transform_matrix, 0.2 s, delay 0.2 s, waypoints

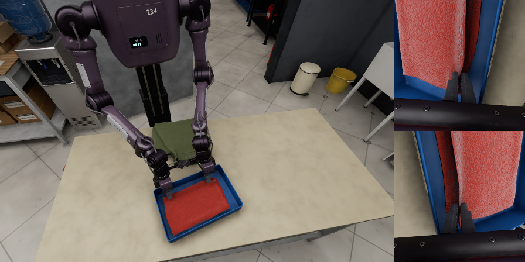R 543 -95 33, 42 1 -91, 91 2 42, 5. L 538 100 33, 42 1 -91, -91 -2 -42, 4. Base. Camera 881 -96 867, -60 24 -77, 38 93 0
right matrix: -0.027 0.909 0.415 0.543 1.000 0.024 0.013 -0.095 0.002 0.415 -0.910 0.033; gripper: 0.005
left matrix: 0.022 -0.909 0.415 0.538 -1.000 -0.020 0.010 0.100 -0.001 -0.415 -0.910 0.033; gripper: 0.004
base: 0.000 0.000 0.000

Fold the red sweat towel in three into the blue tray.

right matrix: -0.028 0.937 0.347 0.538 1.000 0.024 0.014 -0.094 0.004 0.348 -0.938 0.034; gripper: 0.007
left matrix: 0.024 -0.937 0.348 0.533 -1.000 -0.021 0.011 0.100 -0.003 -0.349 -0.937 0.034; gripper: 0.000
